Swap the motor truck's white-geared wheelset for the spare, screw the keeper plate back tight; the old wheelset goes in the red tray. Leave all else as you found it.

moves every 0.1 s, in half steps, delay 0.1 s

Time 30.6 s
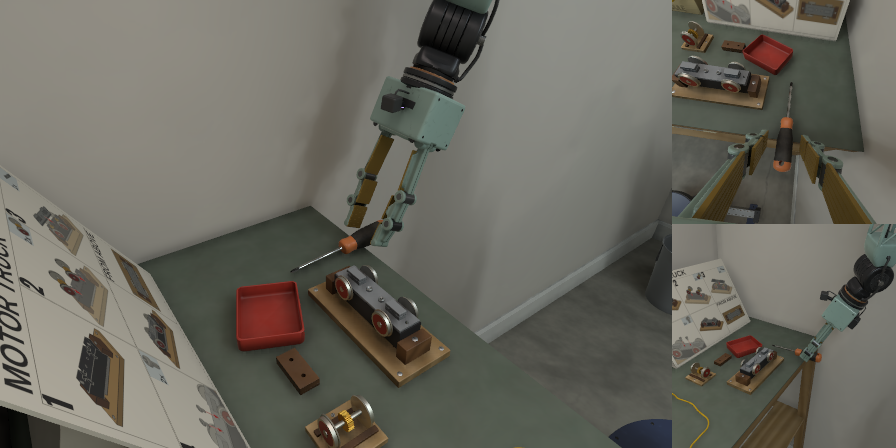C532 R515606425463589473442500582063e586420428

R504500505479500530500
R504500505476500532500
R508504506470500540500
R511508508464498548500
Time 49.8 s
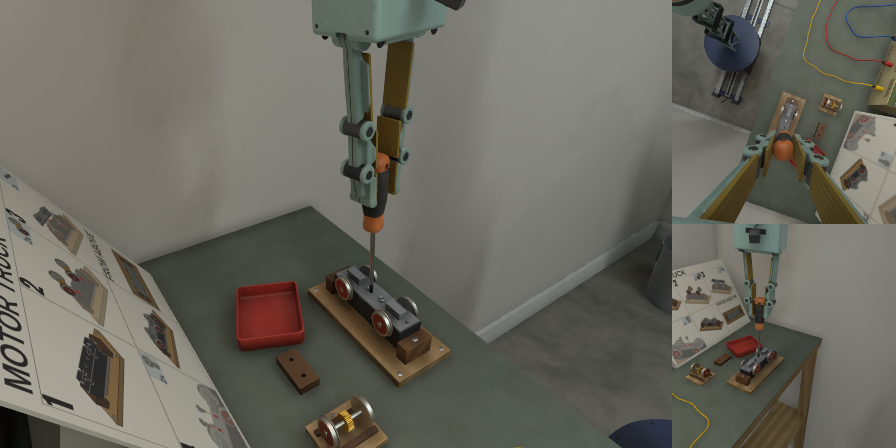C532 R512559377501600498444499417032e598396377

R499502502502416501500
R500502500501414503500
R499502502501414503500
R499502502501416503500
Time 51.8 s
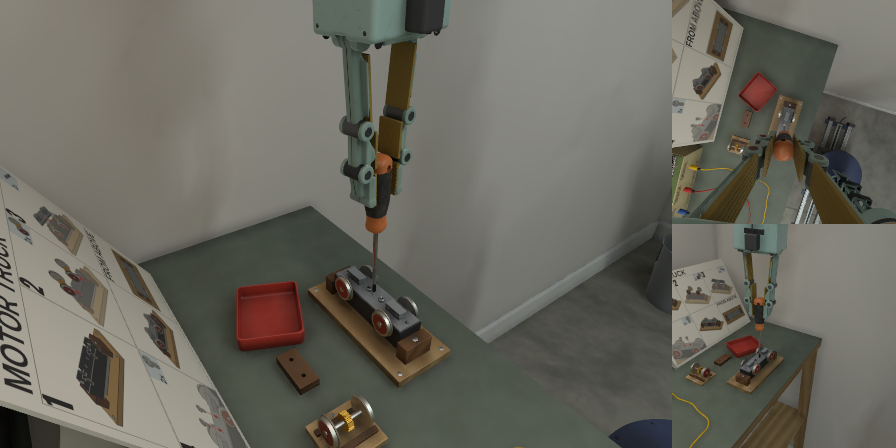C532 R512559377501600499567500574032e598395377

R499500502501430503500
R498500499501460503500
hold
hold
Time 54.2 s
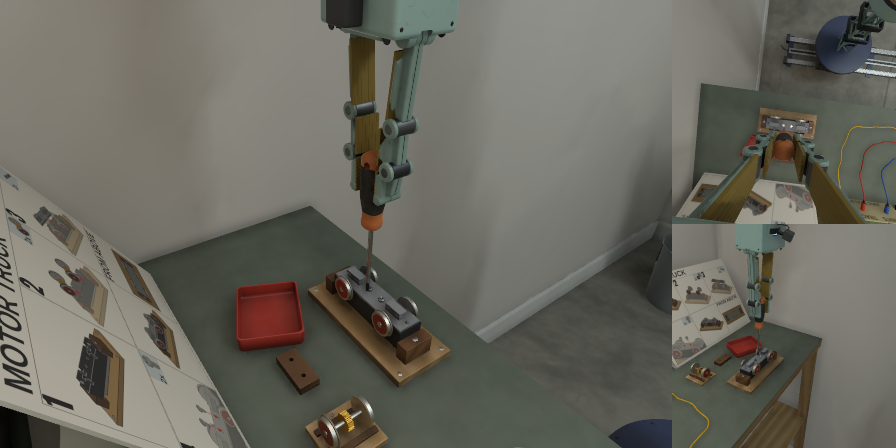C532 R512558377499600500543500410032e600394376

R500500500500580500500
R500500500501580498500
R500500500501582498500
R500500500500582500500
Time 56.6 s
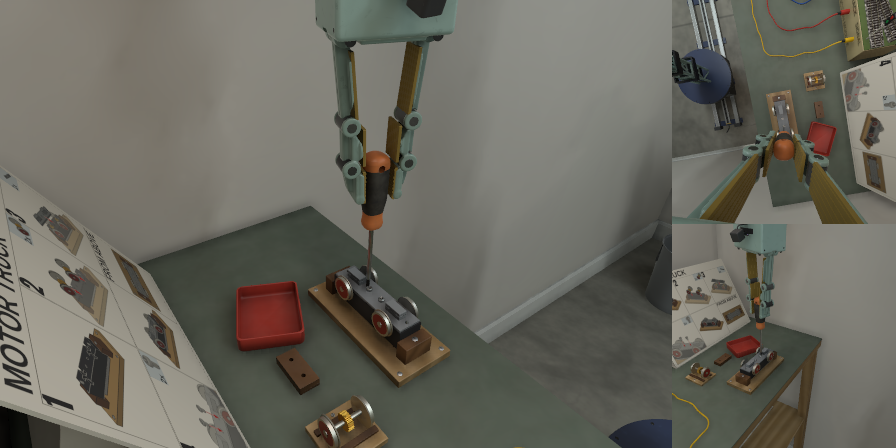C532 R512559377500600501406501465032e599395376

R500508500500418500500
R501508498500416500500
R501508498500416500500
R498508499500416500500
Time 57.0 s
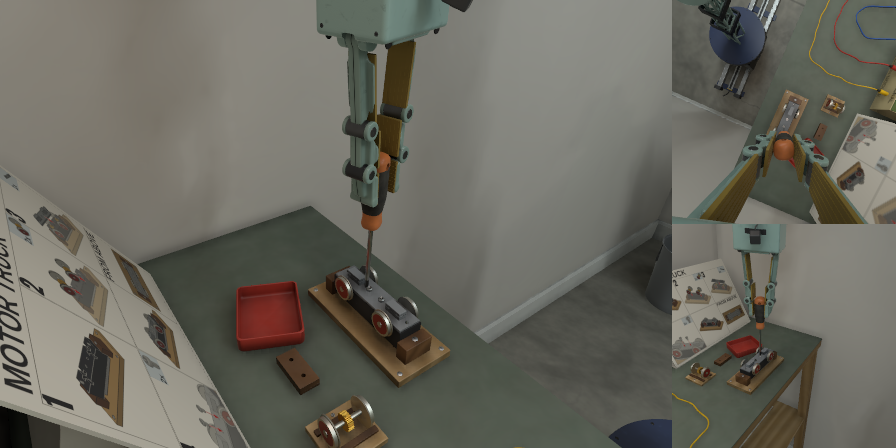C532 R512559377500600501443501418032e599395376

R498508499498418499500
R498508499498418499500
R498508499499416502500
R500508500499416502500
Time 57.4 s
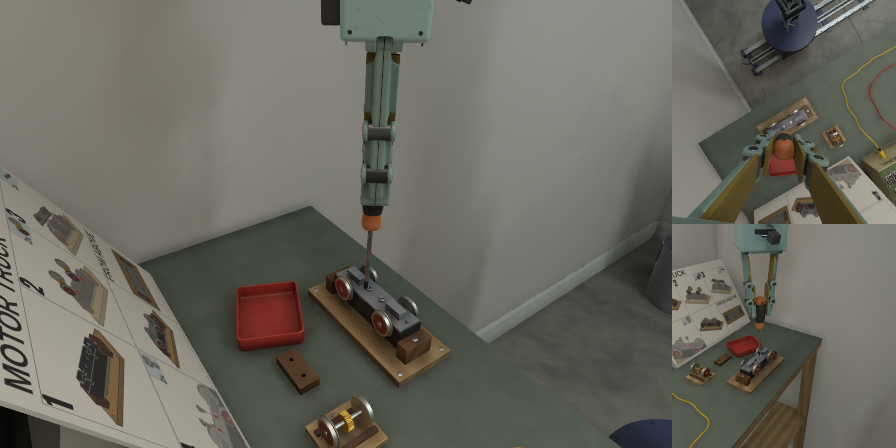C532 R512559377500600501500501400032e599395376

R500508500497416501500
R498508499498418499500
R499508497497418501500
R499508497499416502500
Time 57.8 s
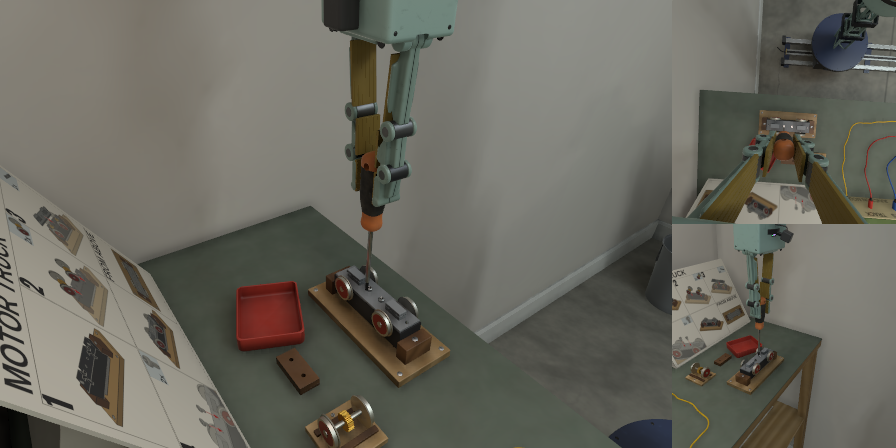C532 R512559377500600501557500418032e599395376

R499508497497416501500
R498508499498416499500
R500508500497418501500
R501508498497418501500
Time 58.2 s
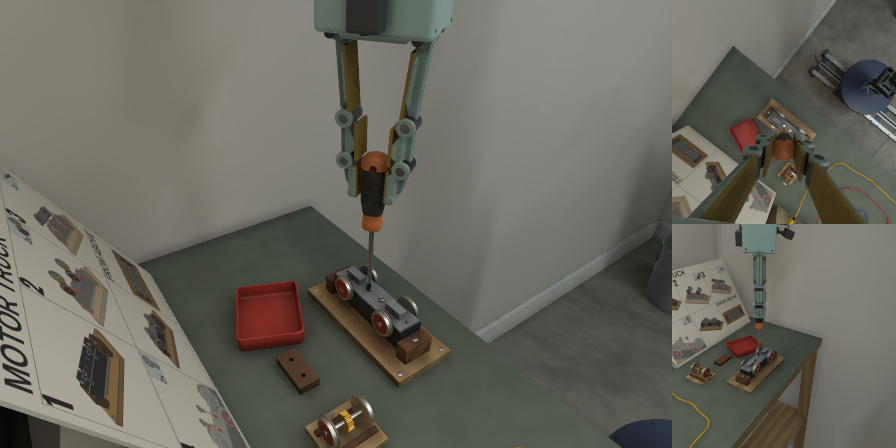C532 R512559377500600500594500466032e599395376

R500508500498416499500
R498508499498416499500
R500508500500418500500
R501508498499418502500
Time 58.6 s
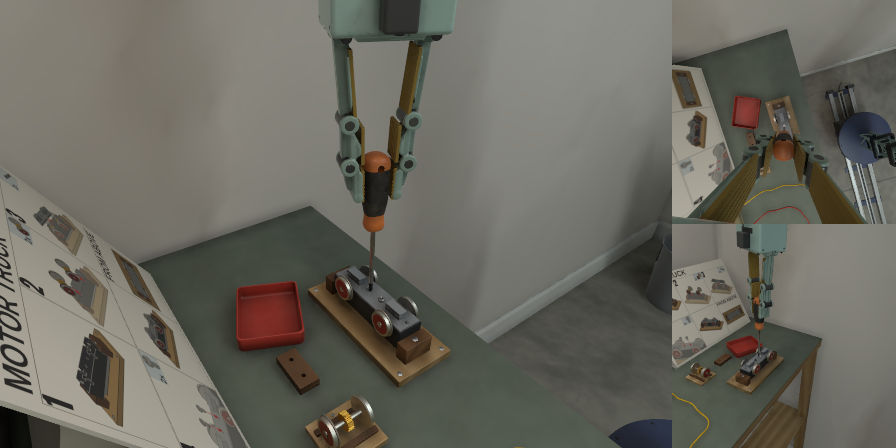C532 R512559377500600500597500525032e599395377

R501508498499416502500
R498508499500416500500
R498508499498418499500
R498508499497418501500
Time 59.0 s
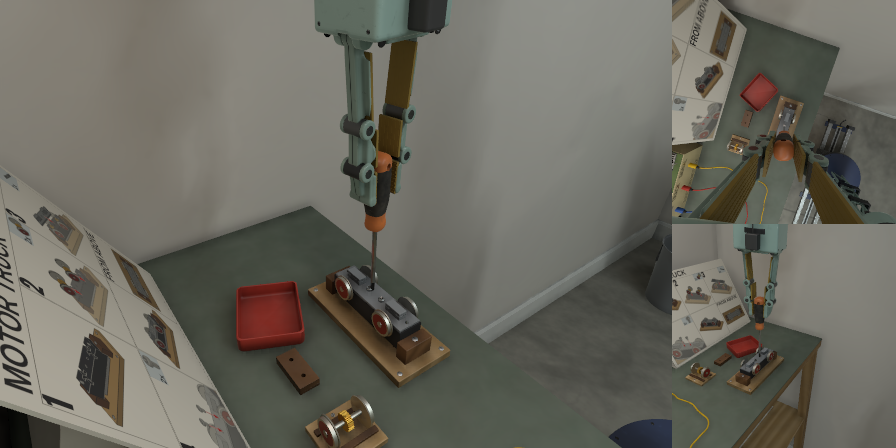C532 R512559377501600500565500576032e599395376

R502508501498432503500
R501508498498464503500
hold
hold
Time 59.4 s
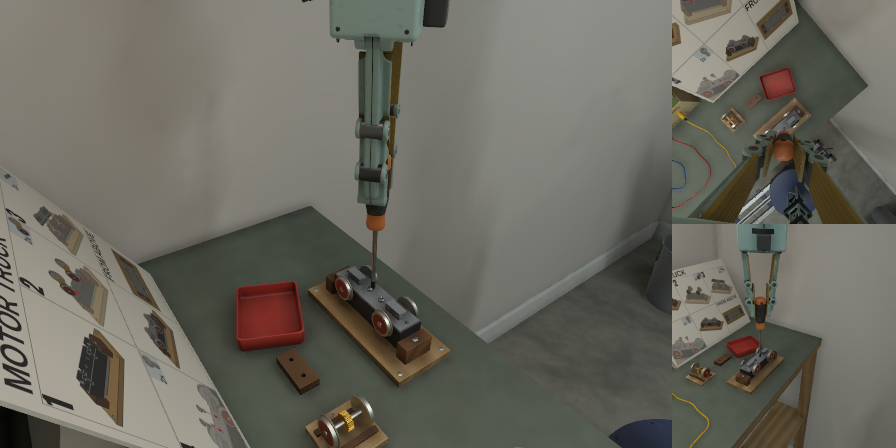C532 R512559377501600500525500597032e599395377

hold
R500498500497498501500
R498490499497504501500
R499484497499532502500
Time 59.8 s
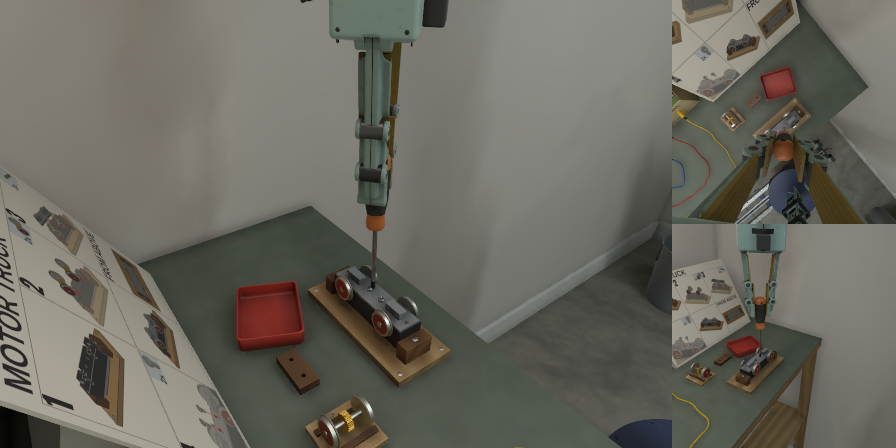C532 R512559377501600500525500597032e598395376

R502486497501562503500
R501490498502576501500
R500492500500580500500
R498492499500582500500
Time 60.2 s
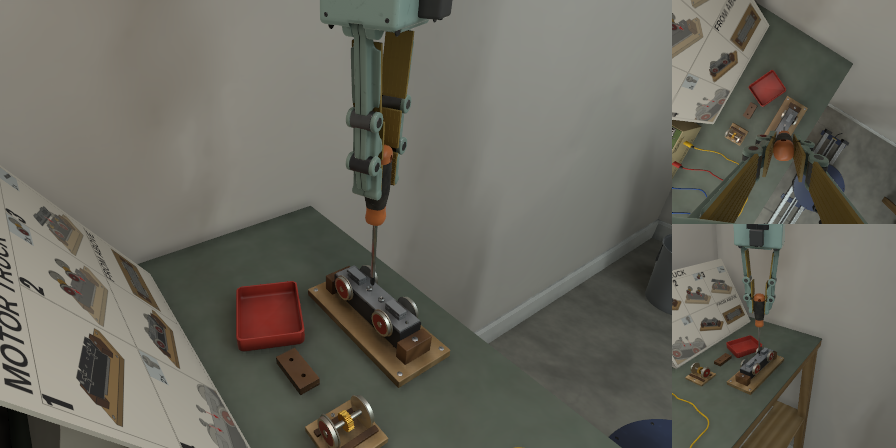C532 R512556377500600500559500581032e601393376

R500494500500582500500
R500492500500582500500
R501492503500582500500
R504492505498582499500
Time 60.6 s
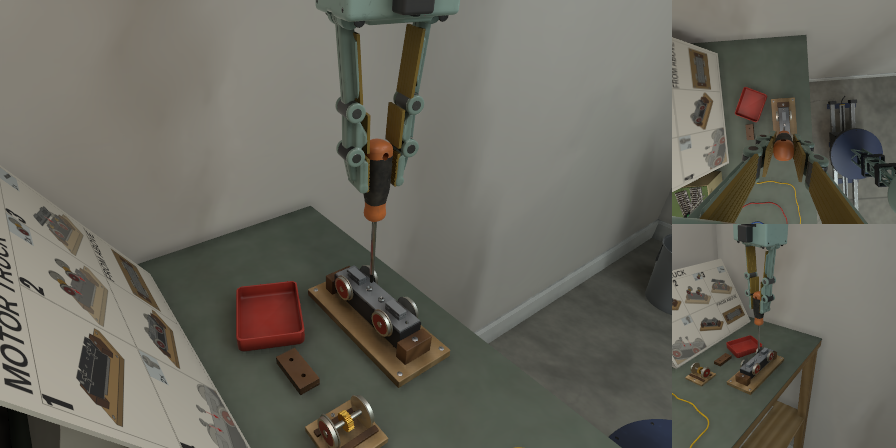C532 R512554377500600500595500531032e601393376

R507496507498582499500
R509496508500582500500
R510496507501582498500
R510498507501582498500
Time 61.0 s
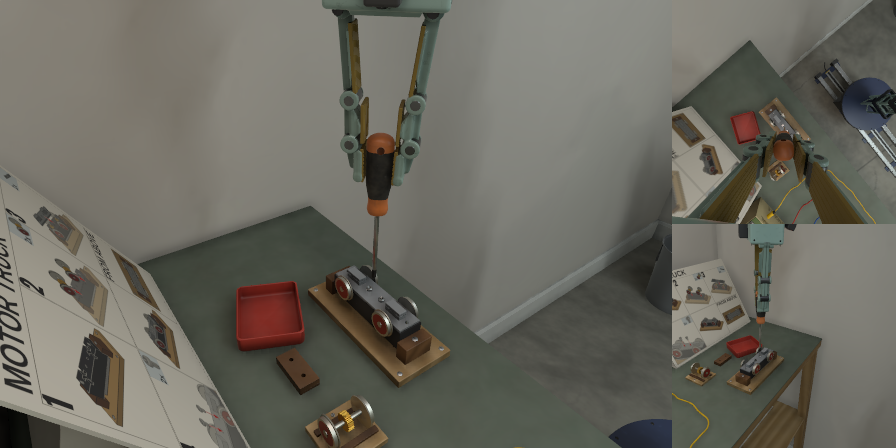C532 R513553378500600499596500471032e603392377

R510500510501582498500
R510500510500582500500
R511500508500582500500
R511500508500582500500
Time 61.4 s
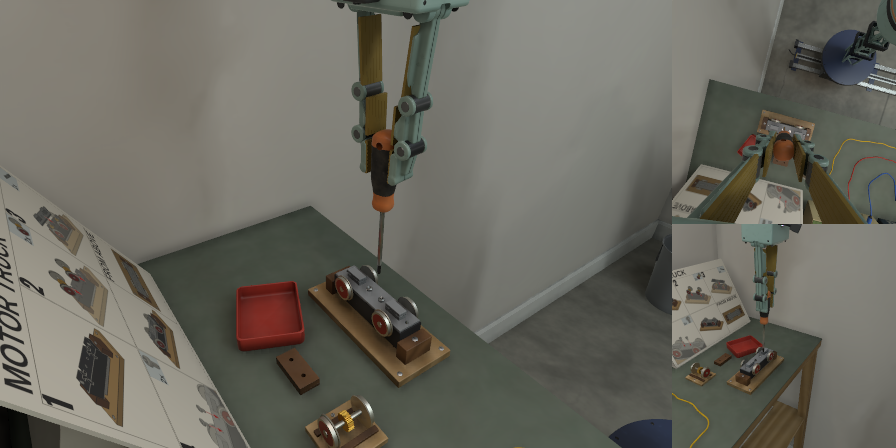C532 R515553380500600500561500421032e604391378

R511500508501582498500
R510498510501582498500
R511500508500582500500
R511500508500582500500
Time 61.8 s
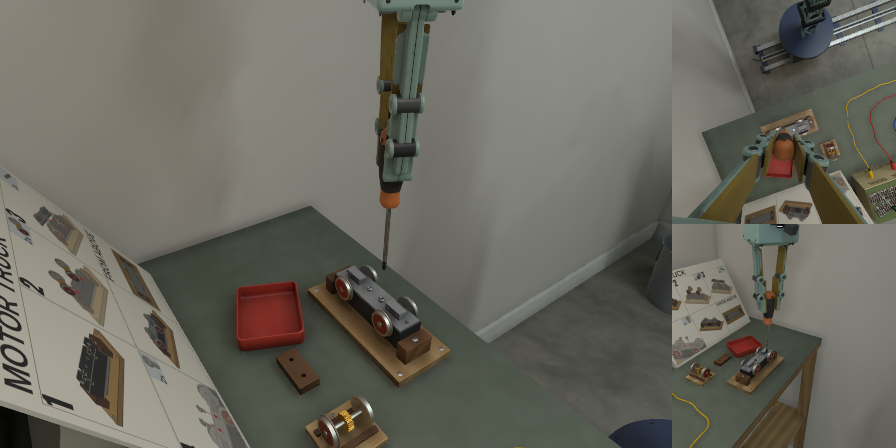C532 R518553382500600500504500400032e605390379

R511500508500584500500
R511500508498584499500
R511498508498582499500
R510498510500582500500
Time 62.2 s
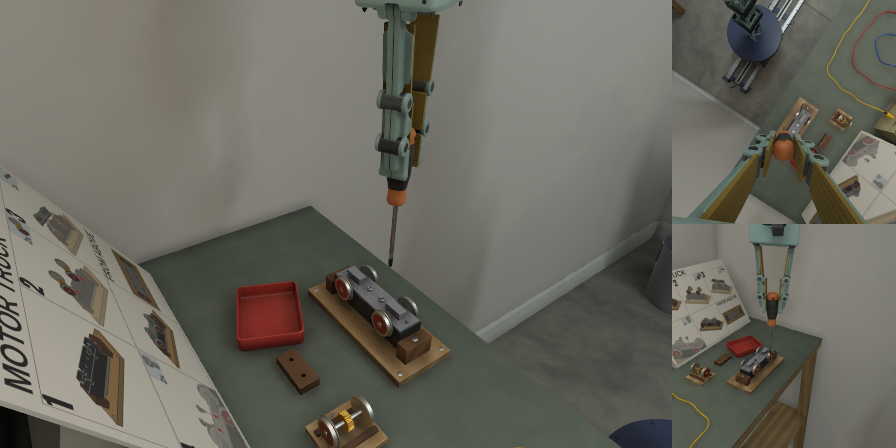C532 R520553383500600500444500417032e607389380

R511498508501582498500
R511500508501582498500
R513500506501582498500
R513500506500582500500
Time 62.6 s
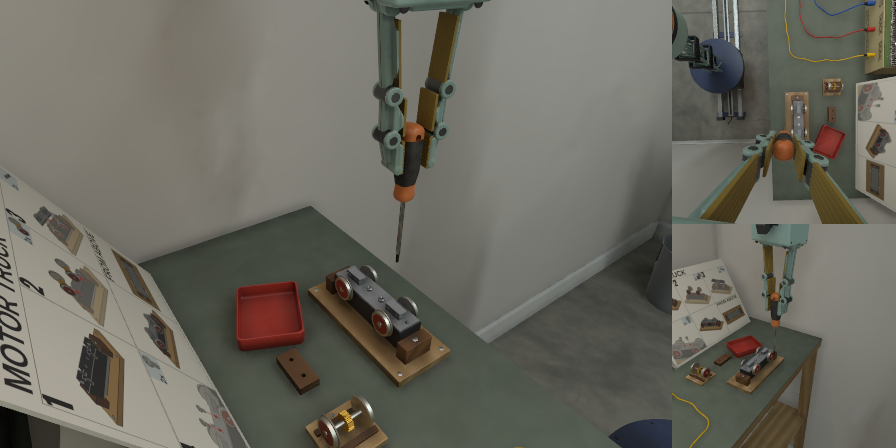C532 R522553385500600500407500464032e608388381

R510500507500582500500
R510500507500582500500
R510500507501582498500
R511498505501582498500
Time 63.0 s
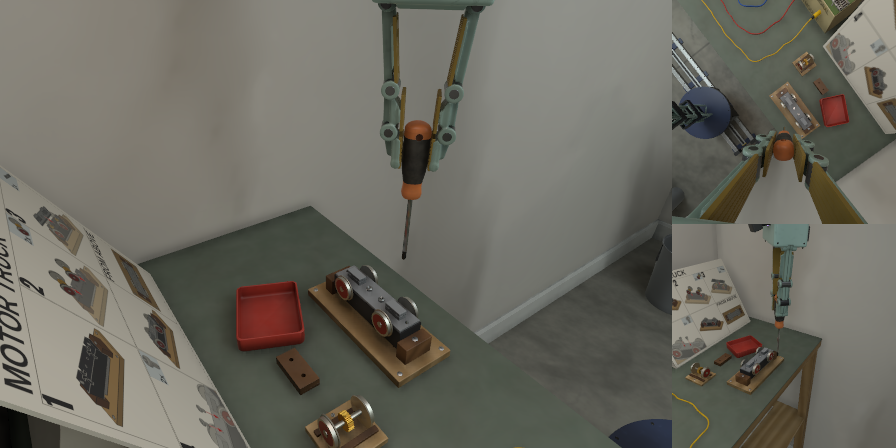C532 R525553387500600500403500525032e610387382

R506500502500584500500
R502500501500584500500
R500500500500582500500
R500498500500582500500
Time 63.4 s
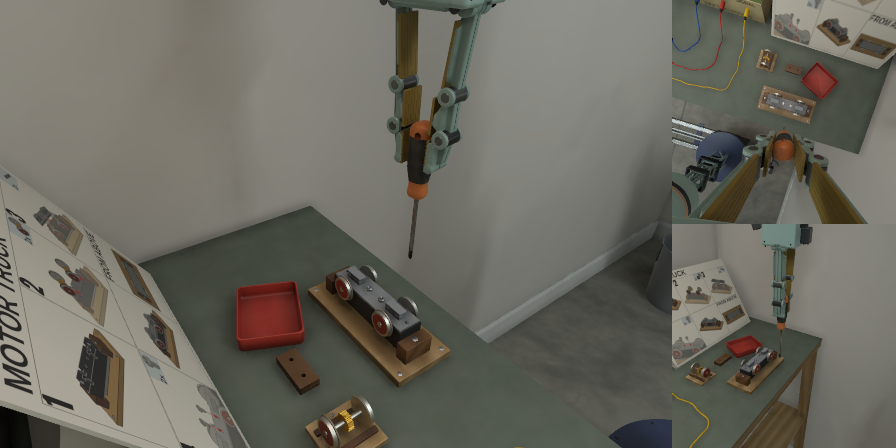C532 R526553387500600500436500577032e610386382

R500500500500574500500
R500500500500544500500
R500500500500514500500
R500498500500502500500
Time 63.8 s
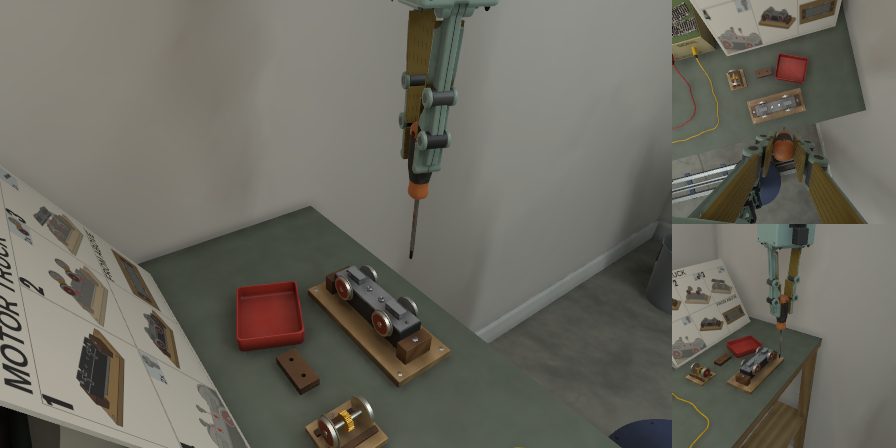C532 R526553387500600500481500598032e610386382

hold
hold
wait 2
R487500491
R474498482500498500500
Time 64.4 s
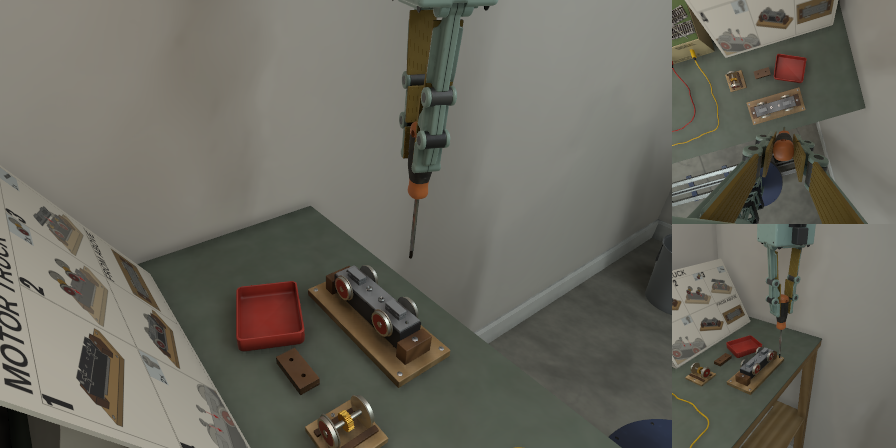C532 R526553387500600500482500598032e610386382

R458500469500496500500
R449500462499494502500
R449504462499494502500
R457508470498494503500
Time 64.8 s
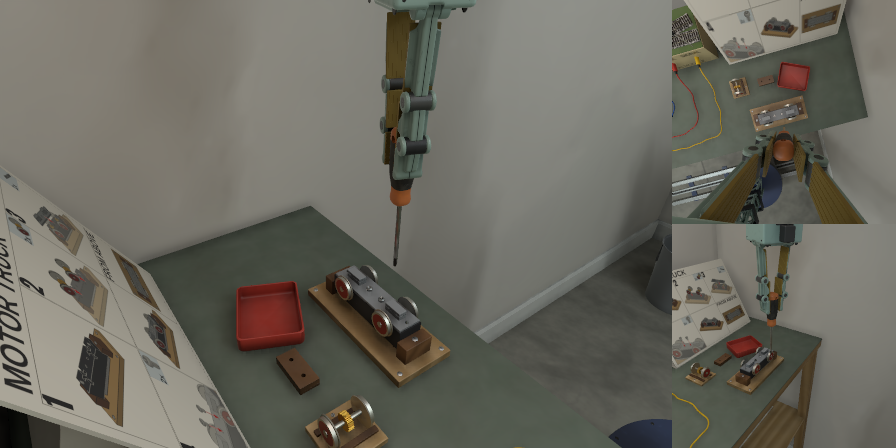C532 R518553381500600500479500598032e605390379

R472516481
R489518492
R498514499
hold
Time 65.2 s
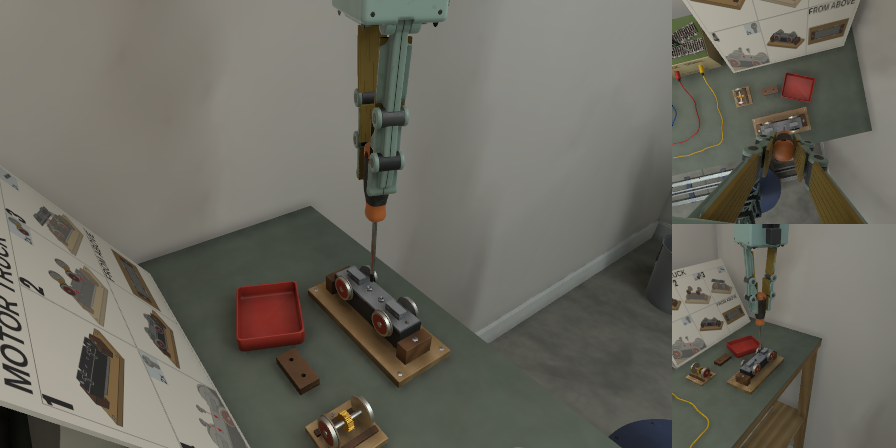C532 R512556377500600499477501597032e601393377

hold
hold
R500504500503500499500
R500508500
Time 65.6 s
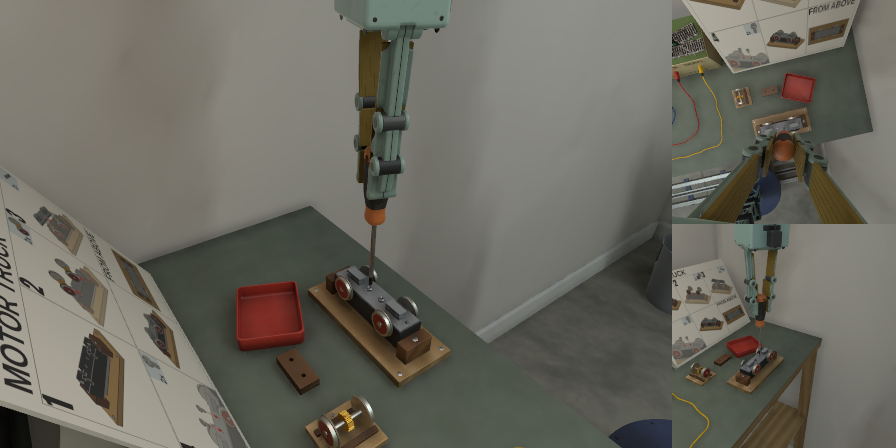C532 R512557377499600499477501597032e601393377

R500510500
R500508500
R500508500
R500508500500494500500
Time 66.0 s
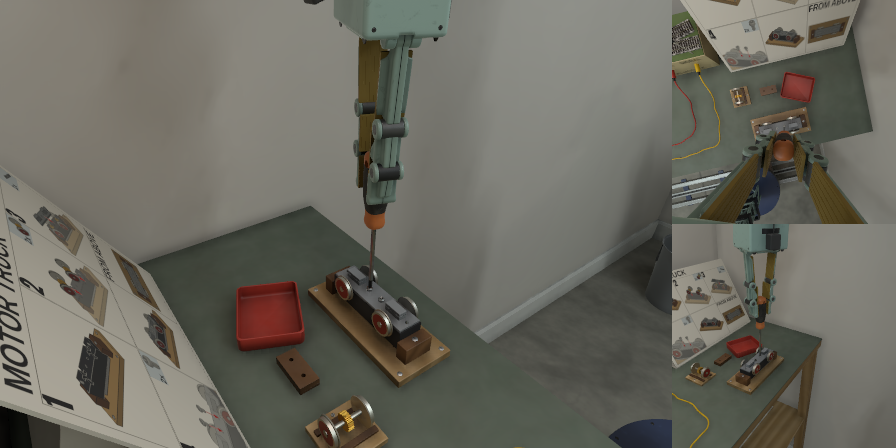C532 R512558377499600500477500597032e600394376

R500508500498466499500
R500508500498436499500
R500508500500420500500
R501508498500418500500
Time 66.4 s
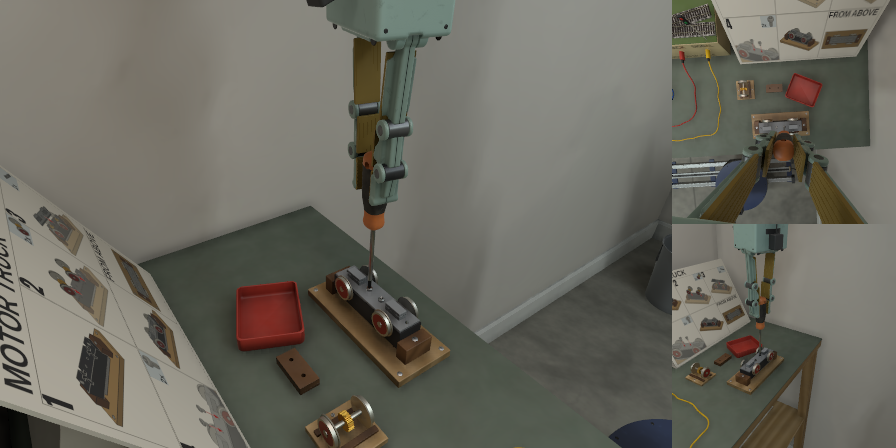C532 R512558377499600499454500589032e599394377

R500508500500418500500
R500508500498416499500
R500508500498416499500
R500508500500418500500
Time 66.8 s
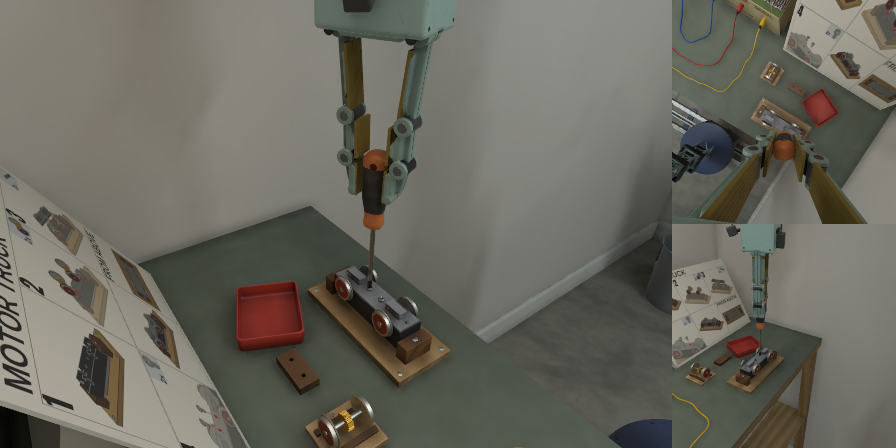C532 R512558377500600499411500546032e599395377

R501508498500418500500
R501508498500418500500
R500508500500416500500
R500508500498416499500
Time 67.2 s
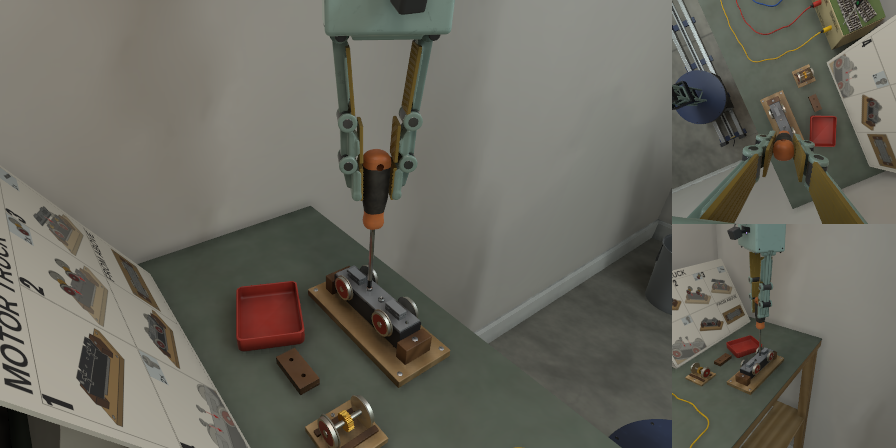C532 R512558377501600500401501487032e599395376

R500508500498418499500
R500508500500418500500
R503508499500416500500
R501508498500414500500
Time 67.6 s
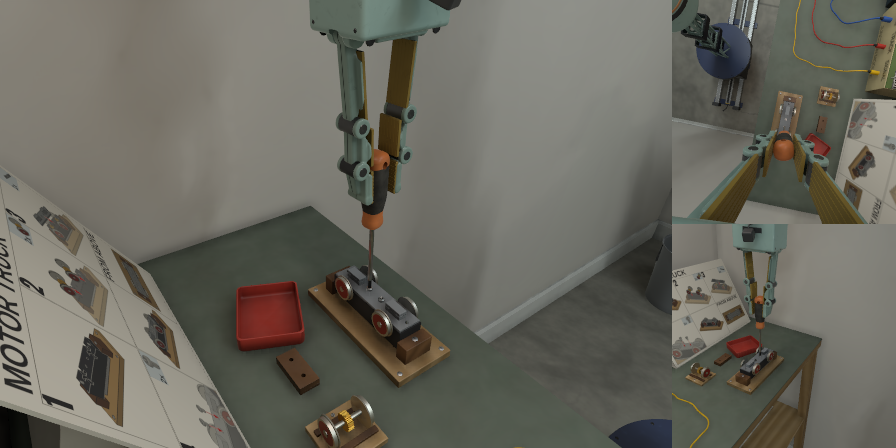C532 R512558377502600500427501432032e598395376

R500508500500414500500
R500508500498414499500
R500508500498414499500
R500508500500416500500
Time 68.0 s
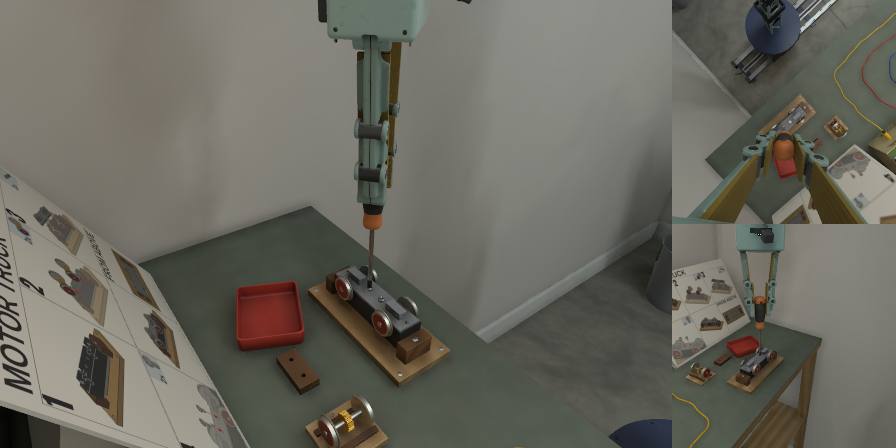C532 R512558377502600501481502402032e598395376

R501508498500416500500
R501508498500416500500
R500508500498416499500
R500508500498418499500
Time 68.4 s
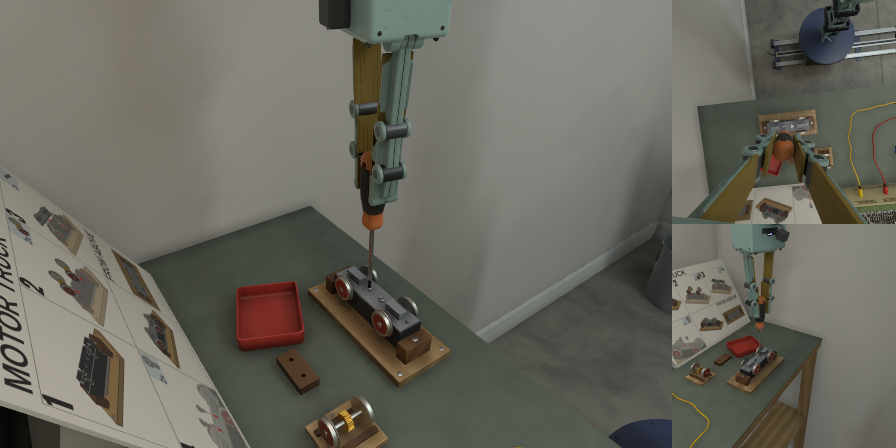C532 R512558377501600502549502413032e599395375

R501508498498418499500
R501508498500418500500
R501508498500416500500
R501508498498416499500
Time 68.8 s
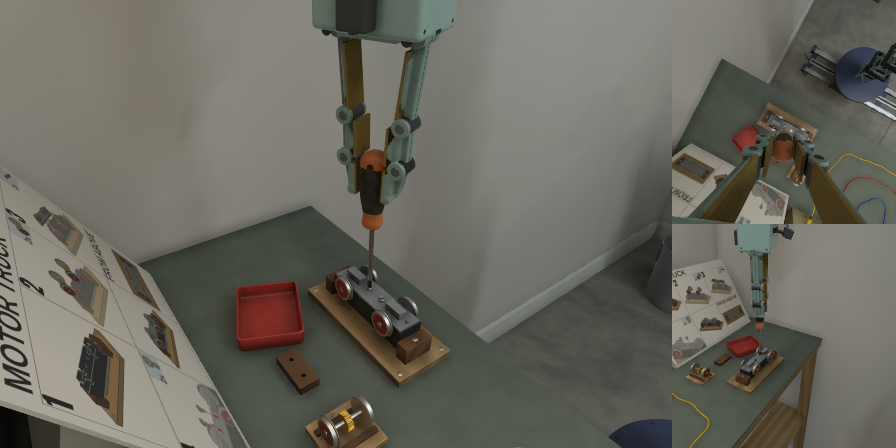C532 R512558377500600502586501450032e599395375

R500508500498418499500
R501508498498418499500
R501508498498418499500
R501508498501418498500
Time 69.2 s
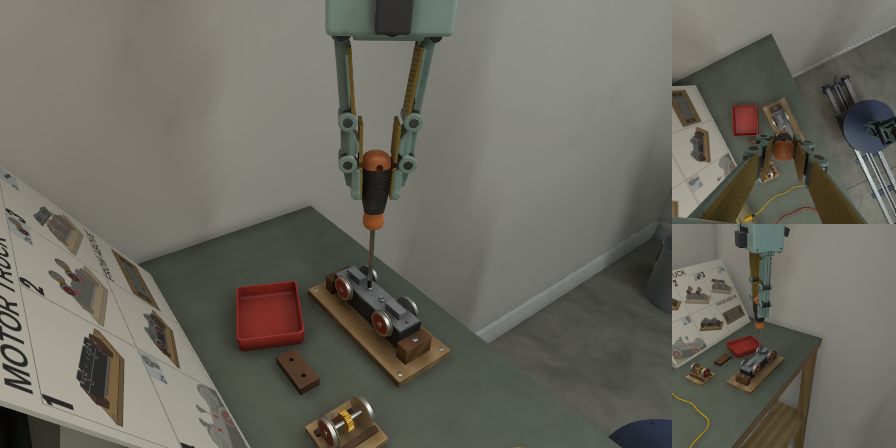C532 R512558377499600502600501509032e599394376

R501508498500416500500
R500508500498416499500
R500506500499418497500
R500506500501418498500
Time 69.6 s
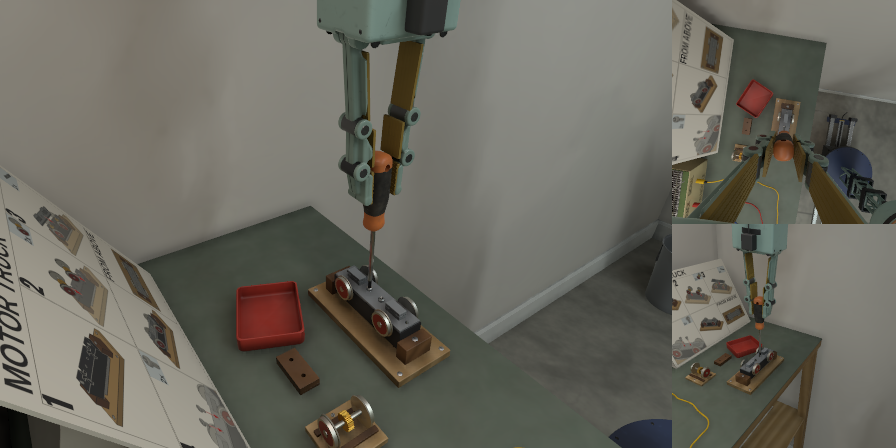C532 R512559377498600501576500565032e600394376

R503506499500418500500
R502506501500432500500
R500506500498464499500
hold
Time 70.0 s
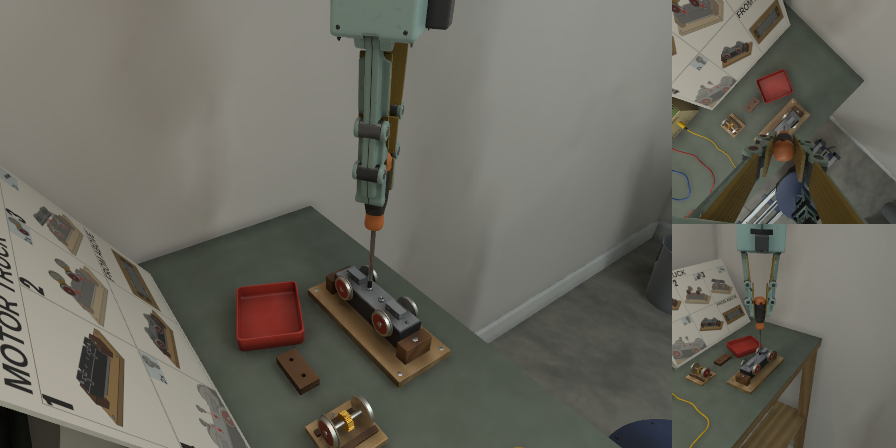C532 R512559377499600500529500596032e600394376

hold
R500500500500500500500
R500494500500506500500
R500492500500534500500
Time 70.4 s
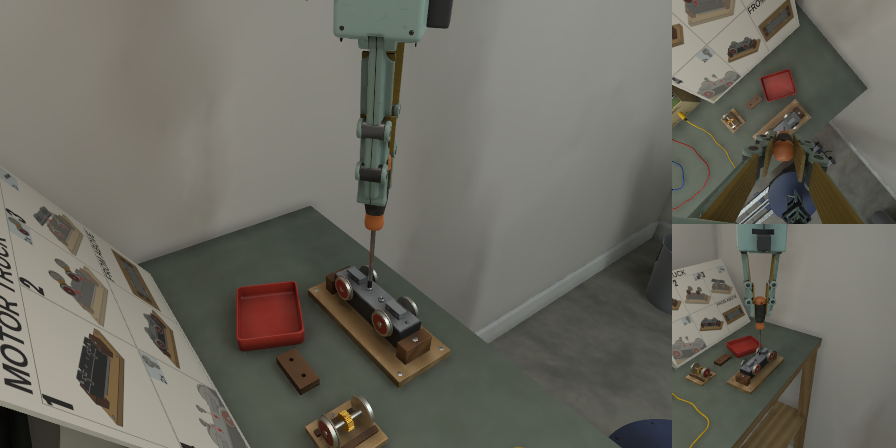C532 R512559377499600500525500597032e600394376

R501494498502564501500
R500500500502578501500
R500500500500580500500
R500500500500580500500
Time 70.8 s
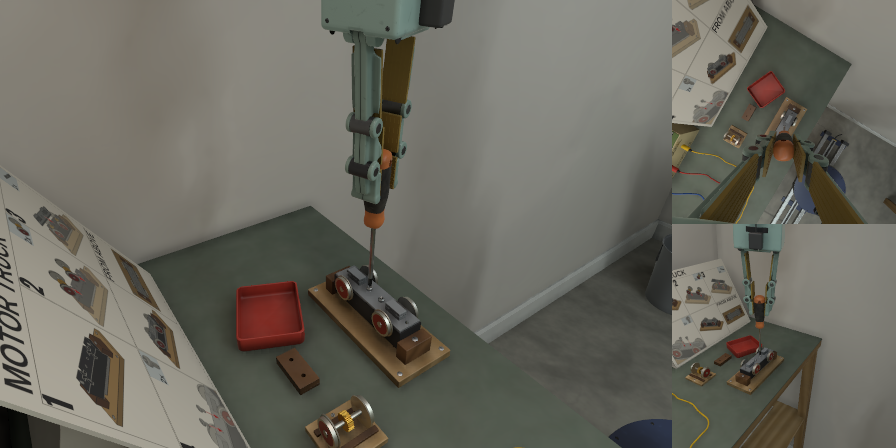C532 R512558377499600502566500575032e600394376

R500500500500580500500
R498500499500580500500
R500500500500580500500
R500500500500580500500
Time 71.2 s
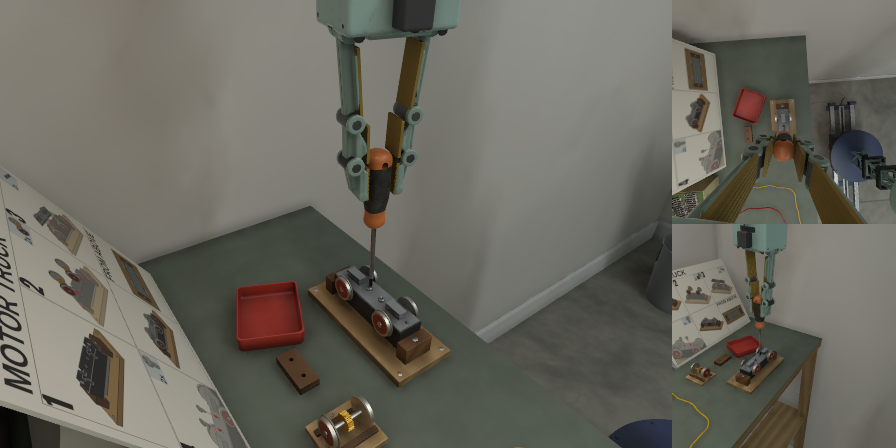C532 R512558377500600502597500524032e599394376

R500500500500580500500
R500498500500580500500
R500500500500580500500
R500500500500580500500
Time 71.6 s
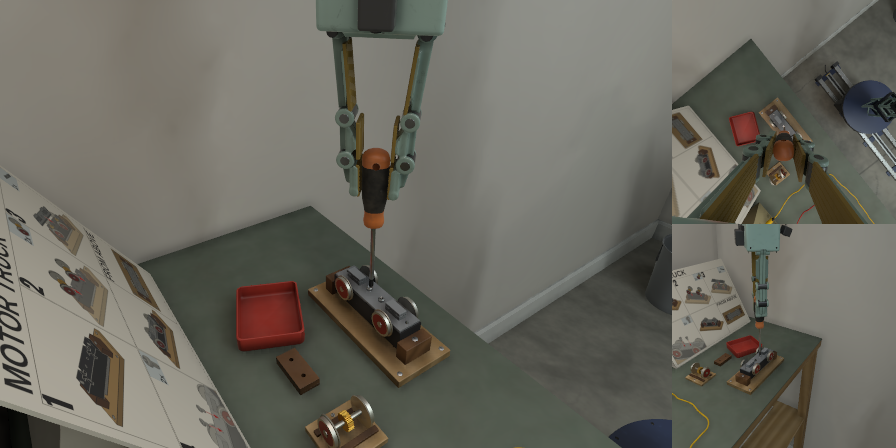C532 R512558377501600502596500472032e599395376

R500500500502582501500
R500500500502584501500
R501500498500584500500
R500500500499584502500
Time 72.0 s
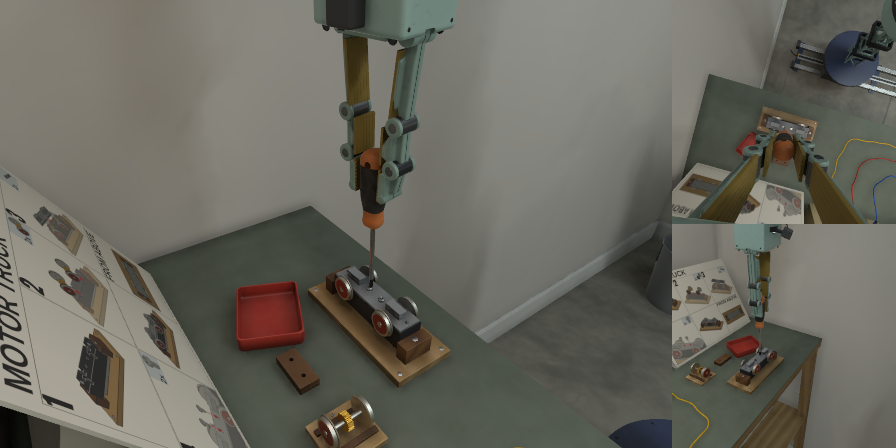C532 R512558377501600502562501422032e599395376

R500500500500582500500
R500500500500582500500
R500500500500584500500
R500500500500584500500
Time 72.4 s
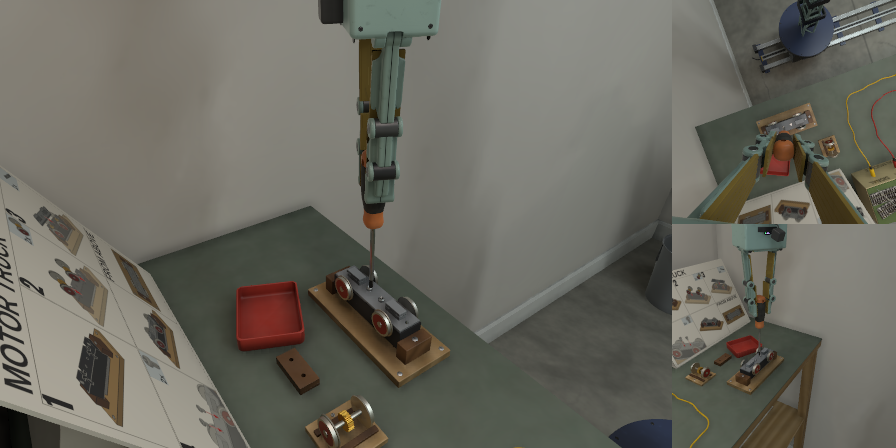C532 R512558377502600501504501400032e599395376

R500500500499584502500
R500500500499584502500
R500500500500584500500
R500500500500584500500
